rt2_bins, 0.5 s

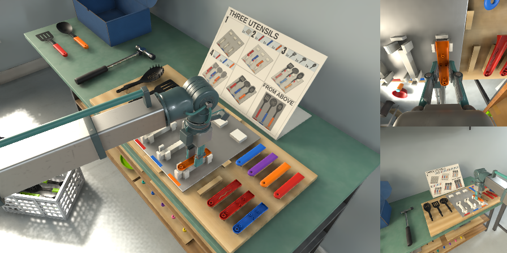R 805 -165 67, -6 0 -100, 0 -100 0, 21. Base. Camera 433 -600 776, 44 54 -71, 77 -63 0

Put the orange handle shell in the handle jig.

0 129 128 123 128 117 128 255 128 128 128
